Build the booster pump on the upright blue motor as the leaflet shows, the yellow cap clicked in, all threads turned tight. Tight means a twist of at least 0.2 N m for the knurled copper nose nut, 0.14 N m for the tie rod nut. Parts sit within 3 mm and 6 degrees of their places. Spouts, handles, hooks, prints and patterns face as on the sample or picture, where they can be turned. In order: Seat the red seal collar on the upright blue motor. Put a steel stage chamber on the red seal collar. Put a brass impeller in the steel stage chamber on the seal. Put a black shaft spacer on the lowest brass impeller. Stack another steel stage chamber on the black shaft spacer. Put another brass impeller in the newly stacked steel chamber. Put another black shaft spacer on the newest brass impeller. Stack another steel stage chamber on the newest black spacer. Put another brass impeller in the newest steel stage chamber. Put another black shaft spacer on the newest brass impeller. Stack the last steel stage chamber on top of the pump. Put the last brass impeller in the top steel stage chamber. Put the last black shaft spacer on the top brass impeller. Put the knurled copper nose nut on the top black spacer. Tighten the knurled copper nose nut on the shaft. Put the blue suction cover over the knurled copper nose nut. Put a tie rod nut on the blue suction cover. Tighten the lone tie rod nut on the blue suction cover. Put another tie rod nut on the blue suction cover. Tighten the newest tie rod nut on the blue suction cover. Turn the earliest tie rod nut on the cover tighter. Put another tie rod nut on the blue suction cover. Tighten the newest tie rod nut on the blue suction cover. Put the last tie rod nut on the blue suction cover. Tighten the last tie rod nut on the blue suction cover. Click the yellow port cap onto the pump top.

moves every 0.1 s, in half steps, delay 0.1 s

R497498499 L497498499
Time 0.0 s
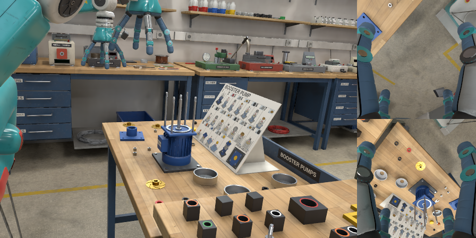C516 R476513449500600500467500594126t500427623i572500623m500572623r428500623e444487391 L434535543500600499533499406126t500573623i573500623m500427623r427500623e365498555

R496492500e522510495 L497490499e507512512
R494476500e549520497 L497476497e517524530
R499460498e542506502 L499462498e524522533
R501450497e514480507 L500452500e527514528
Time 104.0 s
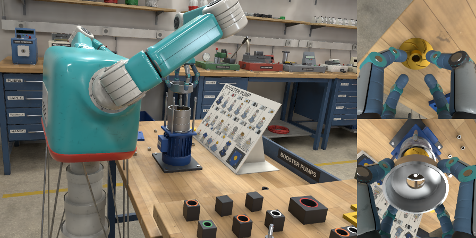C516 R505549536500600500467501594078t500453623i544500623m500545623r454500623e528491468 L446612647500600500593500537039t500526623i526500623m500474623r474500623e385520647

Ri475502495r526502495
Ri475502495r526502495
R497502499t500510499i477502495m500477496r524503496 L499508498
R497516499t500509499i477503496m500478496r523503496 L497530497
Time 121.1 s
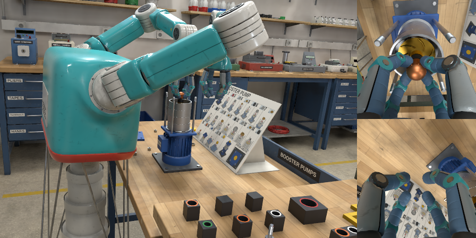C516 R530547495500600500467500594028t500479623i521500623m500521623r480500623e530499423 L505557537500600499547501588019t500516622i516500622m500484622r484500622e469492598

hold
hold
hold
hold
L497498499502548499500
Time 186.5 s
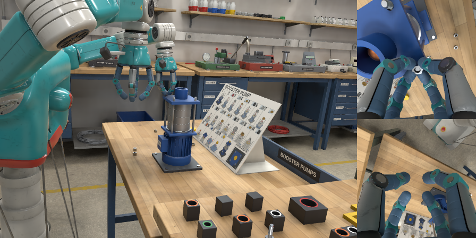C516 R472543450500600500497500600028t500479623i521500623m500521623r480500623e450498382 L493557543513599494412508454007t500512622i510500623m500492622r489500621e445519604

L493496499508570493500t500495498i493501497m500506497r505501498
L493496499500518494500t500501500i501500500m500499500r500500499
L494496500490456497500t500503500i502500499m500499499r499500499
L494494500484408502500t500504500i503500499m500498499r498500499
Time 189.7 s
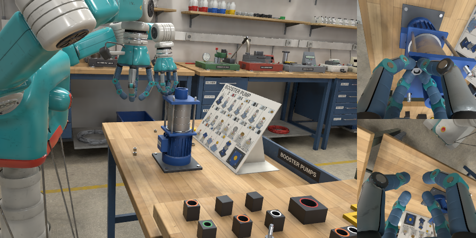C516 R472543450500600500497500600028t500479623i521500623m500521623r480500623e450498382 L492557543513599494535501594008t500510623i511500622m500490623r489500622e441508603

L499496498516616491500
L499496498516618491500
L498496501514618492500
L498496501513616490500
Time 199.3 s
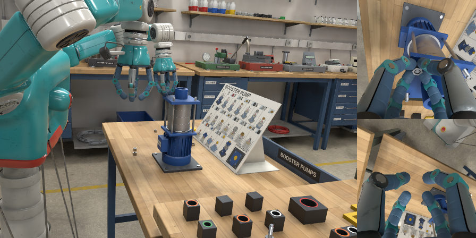C516 R472543450500600500497500600028t500479623i521500623m500521623r480500623e450498382 L492557543514599494522503598009t500511623i509500623m500489623r488500623e442510604

L500498500511592491500t500484490i480500486m500524485r524500485
L500498500515614489500t500482489i478500484m500525483r526500482
L501498497518620491500i478500485
L501498497518620491500i479500485
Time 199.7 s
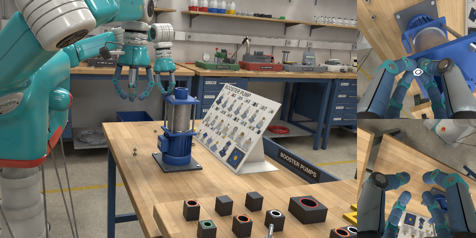C516 R472543450500600500497500600028t500479623i521500623m500521623r480500623e449498382 L492557543514599493577494563008t500510623i508500622m500490623r487500623e442512605

L498496496516620491500m499524484r526500483
L498496496516620491500
L498498496517620489500e504506498
L496496495517620489500
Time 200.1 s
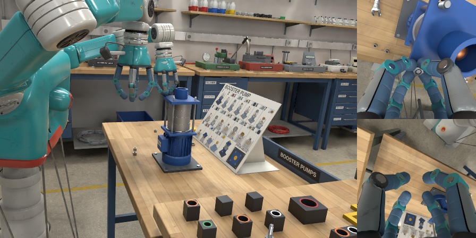C516 R472543450500600500497500600028t500479623i521500623m500521623r480500623e449498382 L492557543513599493597485480008t500511623i508500622m500490623r487500623e443516605

L496496495516620491500m499524485
L496498495516620491500i479501486m499523485
L494496496517620489500i479501486m498523485r526501483
L492496497517620489500t499481488m498524485r526501483
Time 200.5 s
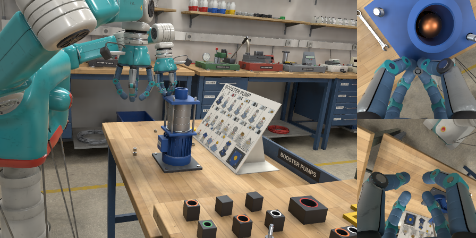C516 R472543450500600500497500600028t500479623i521500623m500521623r480500623e449498382 L493557543514599493544487411008t500511623i508500622m500490623r488500623e444517605

L493498499518620491500i478501485m498524485r525501483
L493498499518620491500i478501484m498524484r525501483
L494498500518620491500i477501484m498525484r525501484
L494498500516620491500t499482488i477501484m498525483r524501484
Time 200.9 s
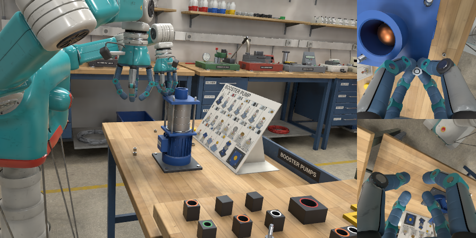C516 R472543450500600500497500600028t500479623i521500623m500521623r480500623e449498382 L493557543515599493449501414008t500511623i509500623m500489623r488500622e445520605

L494498502516620491500t499482488i477501484m498525483r524501484
L494496502518620491500t499482488i477501483m498525482r524501484
L494496502518610491500t500486492i482501489m498520488r519501489
L495496504510570494500t500495498i494500497m499507497r507500497
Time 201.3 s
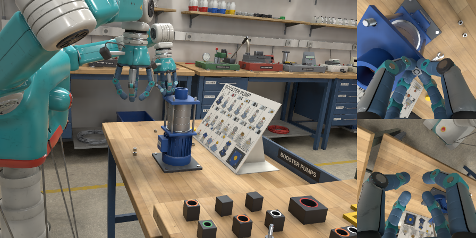C516 R472543450500600500497500600028t500479623i521500623m500521623r480500623e449498382 L492557542514599493404512474008t500510623i509500623m500489623r488500622e445522605

L495494504501518497500t500501500i501500500m500499500r500500499
L497492503491456499500t500503500i502500500m500498500r499500500e492488507
L499492503484408502500t500504500i503500500m500498499r497500500
L498492501481388508500t500504500i504500499m500497499r496500500
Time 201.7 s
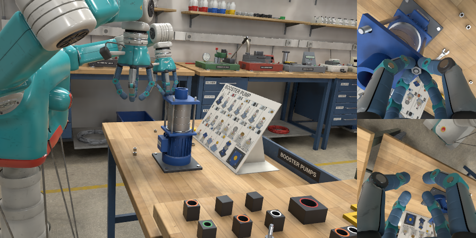C516 R472543450500600500497500600028t500479623i521500623m500521623r480500623e449498382 L492557543516598492406513469013t500513623i512500624m500486624r486500622e445522605

L498494501480384510500t500506500i508500499m500494499r492500500
L498496501480382510500t500505500i509500499r495500501
L498496501480384510500t500501500i503500500m500498500r500500501
L500498500480384510500
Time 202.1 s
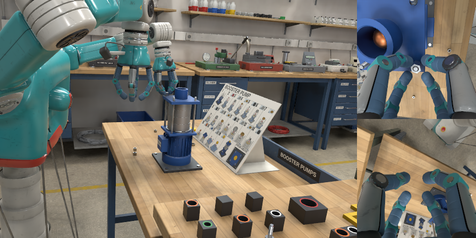C516 R472543450500600500497500600028t500479623i521500623m500521623r480500623e449498382 L492556543517598492462499407024t500518623i516500622m500482623r480500623e444520606

L500498500480382510500t500499500i501500502m500501500
L498498501480382510500i500500501r501500500e496486500
L497496499480382510500
L497496499480384510500
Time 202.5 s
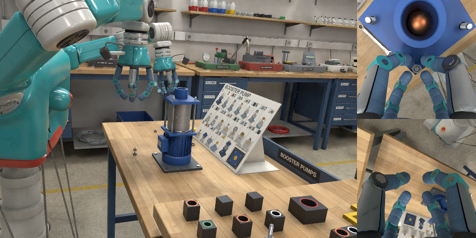C516 R472543450500600500497500600028t500479623i521500623m500521623r480500623e450498382 L492556543517598492557484419022t500517623i518500624m500482623r483500623e443517606

L498498501480384510500
L498498501480384510500
L497496499480384510500
L497496499480382510500e497484497
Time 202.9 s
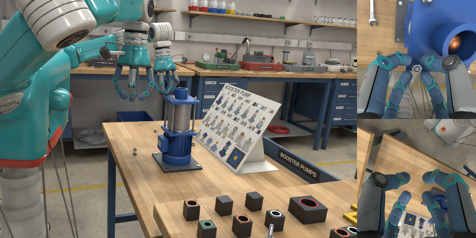C516 R472543450500600500497500600028t500479623i521500623m500521623r480500623e450498382 L492556543517598492597482483022t500517623i518500624m500482623r483500623e443516606

L498498501480382510500
L500496500480384510500
L498498501480384510500t500496500i495500500m500504500r505500500
L497500499481382512500t500495500i494500500m500505500
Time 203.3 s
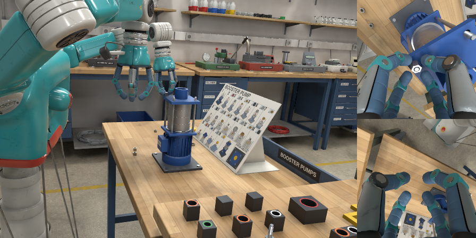C516 R472543450500600500497500600028t500479623i521500623m500521623r480500623e450498382 L492556543517598492567495574021t500517623i517500624m500483623r483500623e442513606

L497502499484390513500t500495500i494500500m500505500r506500500e498486494
L499502498490432508500t500495500i494500500m500505500r506500500
L497500499498476505500t500495500i494500500m500505500r502500500
Lt500500499i499500499m500506500r501500499
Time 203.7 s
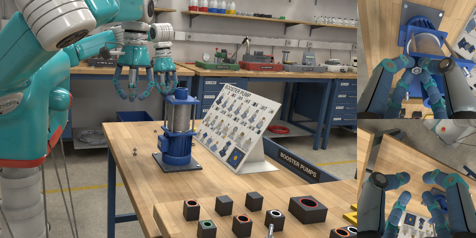C516 R472543450500600500497500600028t500479623i521500623m500521623r480500623e450498382 L492557543515599493521504598012t500512624i512500624m500487624r487500624e442511605

Lt500496498i492500496m500507497r509500496
Lt500489493i483500490m500516490r520500489
L498500501t500482489i475500483m500523483r527500482
L498498501502508499500t500482489i474500482m500524482r528500481
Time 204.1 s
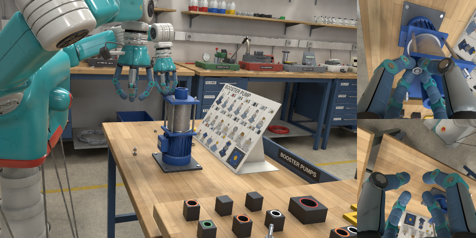C516 R472543450500600500497500600028t500479623i521500623m500521623r480500623e450498382 L492557543514599493521504598009t500511623i511500623m500489623r488500624e442511604

L498498501507548495500
L498498501514592492500
L498498501516612491500
L498498501516616491500
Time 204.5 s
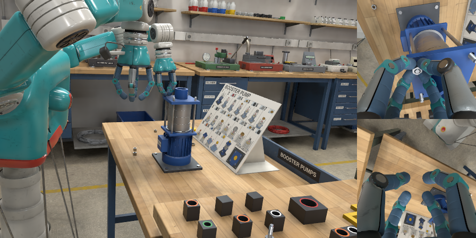C516 R472543450500600500497500600028t500479623i521500623m500521623r480500623e449498382 L492557543514599493570495571008t500511623i510500623m500490622r489500624e443513605

L498496501516618491500
L498496501518618491500
L498498501518618491500
L497498499516618491500t500482489m499522485
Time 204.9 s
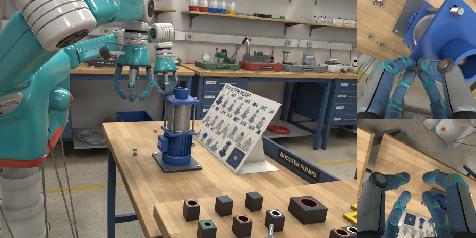C516 R472543450500600500497500600028t500479623i521500623m500521623r480500623e449498382 L492557543514599493599486501008t500511623i510500623m500490622r489500623e443515605

L497496499516618491500
L497496499517618489500e499502503
L496496500515618489500t500482488i475501482r526501482
L496496500516618491500
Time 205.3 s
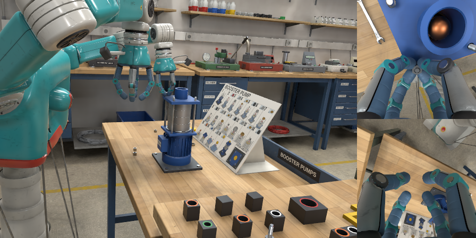C516 R472543450500600500497500600028t500479623i521500623m500521623r480500623e449498382 L492557543514599493553486416008t500511623i511500624m500490622r490500623e444518605

L497496499518618491500i474501481r525501483
L496496500518618491500
L496496500516616491500i474501482r525501484
L496496500516616491500i474501481r524501484
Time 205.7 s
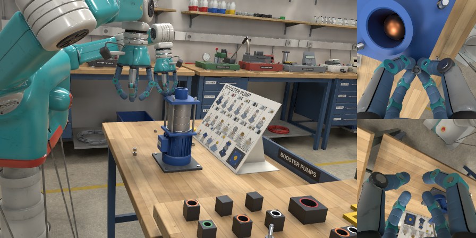C516 R472543450500600500497500600028t500479623i521500623m500521623r480500623e449498382 L492557543514599493479496402008t500511623i511500624m500490622r490500623e445520605

L496496502515618489500i473501481r524501484
L496496502517620489500i473501481r524501484
L496496500518618491500t500483489i473501481r524501484
L496496502516610491500t500487492i479501486m500518489r519501489
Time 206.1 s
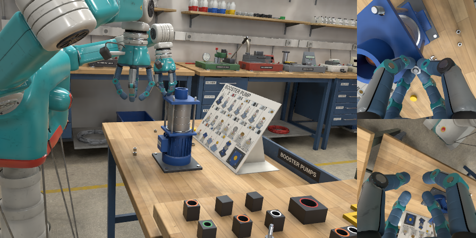C516 R472543450500600500497500600028t500479623i521500623m500521623r480500623e449498382 L492557543514599493411510455008t500510622i511500624m500489623r490500623e445522605

L496496502508568493500t500496498i492500496m500507497r507500497
L496494502500518496500t500501500i501500500m500500499r499500500
L496492502492456501500t500503500i502500500m500499499r498500500
L498490501484406504500t500504500i503500500m500498499r497500500
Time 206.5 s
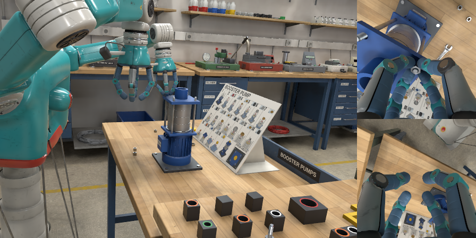C516 R472543450500600500497500600028t500479623i521500623m500521623r480500623e449498382 L492557543515599492402514488011t500512623i513500624m500487624r488500623e445523605

L497492499481386506500t500504500i503500499m500497499r497500499e492482506
L497496499480384508500t500506501i507500499m500493500r494500500e494484502
L498496501480384510500i506500499m500494500r494500500
L500496500480382510500t500501500i502500499m500498500r498500500
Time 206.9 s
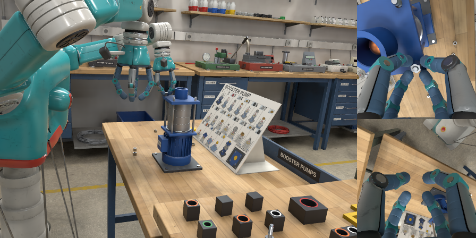C516 R472543450500600500497500600028t500479623i521500623m500521623r480500623e449498382 L492556543516598492452501412022t500518623i517500623m500482623r483500623e444520606

L500498500480382510500i501500500m500501500
L500498500480384510500r501500500
L498498501480384510500i500500501
L497496499480384510500
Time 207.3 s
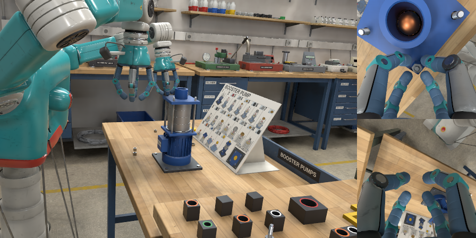C516 R472543450500600500497500600028t500479623i521500623m500521623r480500623e450498382 L492556543517598492527487405021t500517623i518500623m500483623r483500623e444519606

L497496499480384510500
L497498499480382510500e496486500
L497498499480382510500
L498496501480382510500
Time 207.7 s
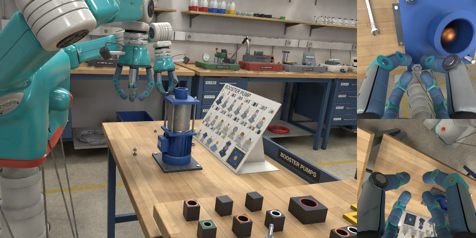C516 R472543450500600500497500600028t500479623i521500623m500521623r480500623e450498382 L492556543517598492594482473021t500517623i518500623m500483623r483500623e443516606

L498496501480382510500
L498498501480382510500
L498498501480384510500
L497496499480384510500t500497500i495500499m500503500r504500500e495482498
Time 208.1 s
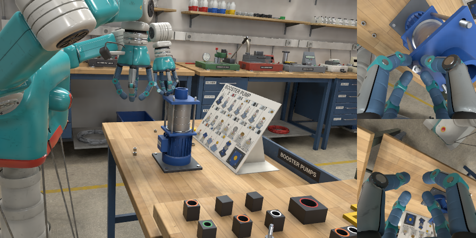C516 R472543450500600500497500600028t500479623i521500623m500521623r480500623e450498382 L492556543517598492581491558021t500517623i518500623m500483623r483500623e442515606

L499498498481384512500t500496500i494500499
L497502499484390513500t500496500m500504500r505500500
L498504501492432507500t500496500i495500500m500504500r505500500
L498502501498476505500t500496500i496500500m500504500r501500500
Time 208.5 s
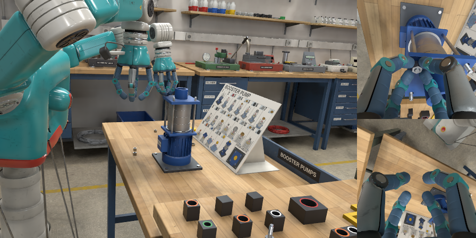C516 R472543450500600500497500600028t500479623i521500623m500521623r480500623e449498382 L492557543515599492525504597014t500513623i513500623m500486623r486500623e442512605

L497500499501496502500t500496500i501500500m500504500r500500499
Lt500500499i499500500m500501500r503500499
Lt500494496i489500494m500510494r514500493
Lt500487492i479500488m500519488r523500487
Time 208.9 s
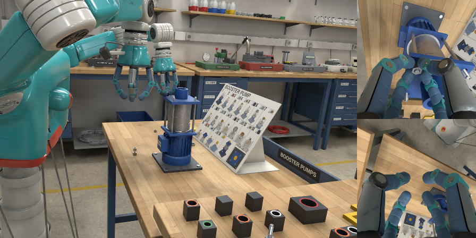C516 R472543450500600500497500600028t500479623i521500623m500521623r480500623e450498382 L492557543514599493520504598010t500511623i512500623m500488623r486500623e442512604

L498498501500508500500i481500488m500518489r521500488
L498496501506550498500t500489494i482500490m500516491
L498496501512592493500t500489494i482500489m500517490
L497496499516614491500m500518489r521500488
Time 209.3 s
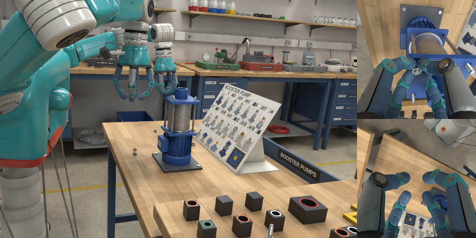C516 R472543450500600500497500600028t500479623i521500623m500521623r480500623e450498382 L492557543514599493553499585008t500510622i510500622m500489622r487500623e442513605

L497496499518618491500t500488493i481500488
L497496499518618491500t500487492i480500487m500519488r523500486
L497496499516618491500t500486491i479500486m500520487r524500485
L497496499516618491500t500485490i477500485m500520487r525500484
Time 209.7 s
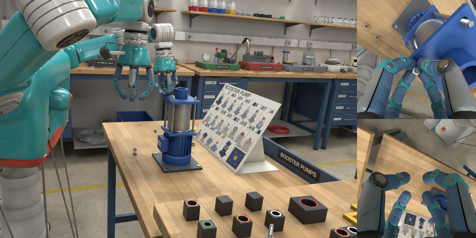C516 R472543450500600500497500600028t500479623i521500623m500521623r480500623e449498382 L492557543513599493599488512008t500511622i511500622m500490622r488500623e444516605

L496496500515616489500t500484490i476500484m500521486r525500483
L496496500515616489500
L496496500516618491500t500483489i476500483m500520487
L497494499518620491500r524501485
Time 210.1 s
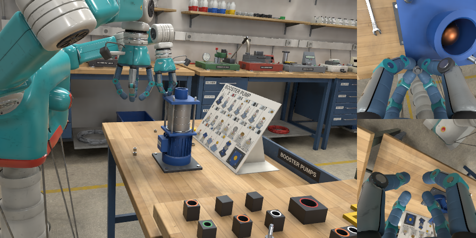C516 R472543450500600500497500600028t500479623i521500623m500521623r480500623e449498382 L492557543514599493578485439007t500511623i511500623m500491621r489500622e444518605

L497494499517618489500e500500500
L496494500515618489500
L496494500516618491500
L496494500516618491500i475501482m500519488r523501486
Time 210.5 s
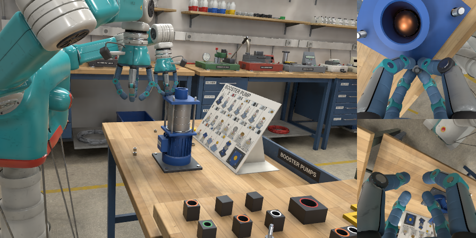C516 R472543450500600500497500600028t500479623i521500623m500521623r480500623e449498382 L492557543514599493501493400007t500511623i511500623m500491621r489500622e444520605

L496494500517618489500t500482488i475501482r522501486
L496494500517618489500i474501482r522501486
L496494500518618491500i474502482r522502486
L496496502516616491500i474502482m501521486r522502486
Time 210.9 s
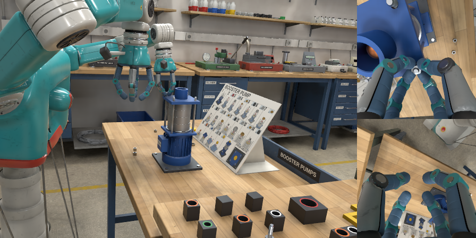C516 R472543450500600500497500600028t500479623i521500623m500521623r480500623e449498382 L492557543514599493417508445008t500510622i511500623m500489623r489500622e446522604

L496496502514610492500t500484490i474502481m501522485r523502486
L496494502510568494500i474502481m501523484r523502486
L498494501503524497500i474502482m501523484r523502486
Li474502482m501524484r523502486
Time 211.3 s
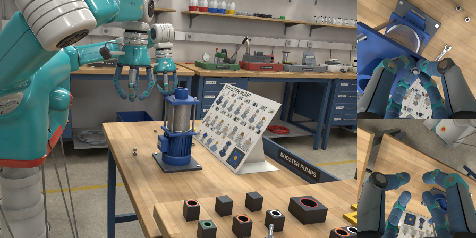C516 R472543450500600500497500600028t500479623i521500623m500521623r480500623e449498382 L492557543514599493401513494007t500509621i511500623m500488623r489500623e446524604

Lt500486491i475501482m501524484r523502485
Lt500489493i480501487m501519488r518501489
L499494503499500498500t500496498i493500496m500507497r507500497
L496492502t500501500i501500500m500499500r499500500
L496492502498500496500t500502500i502500500m500498500r498500500
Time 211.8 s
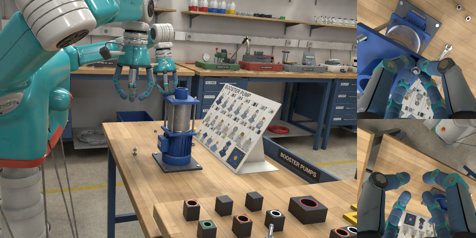C516 R472543450500600500497500600028t500479623i521500623m500521623r480500623e449498382 L492557543514599492401514495009t500510622i512500623m500488623r488500623e446524605

L498492501498500494500t500503500i502500500m500497500r497500500
Lt500504499i503500499m500496499r496500499
Lt500507500i506500499m500494500r494500500
Lt500506501
